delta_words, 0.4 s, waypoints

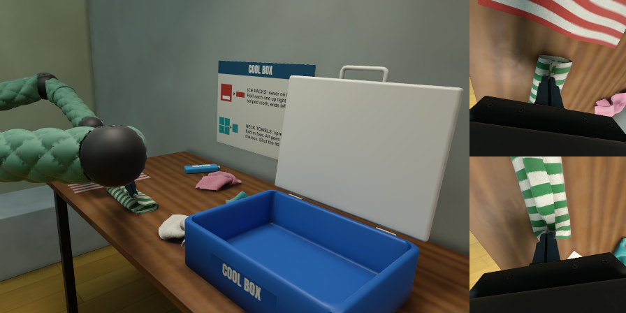R -335 458 1129, 22 96 19, 72 -29 63, 2. L -452 458 1265, 23 95 20, 72 -30 63, 2. Camera 525, 1 27 96, 100 -3 0

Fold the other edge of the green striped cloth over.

R left 12 down 15 near 12 tipright 1 close 2 L left 12 down 16 near 11 tipaway 0 close 2
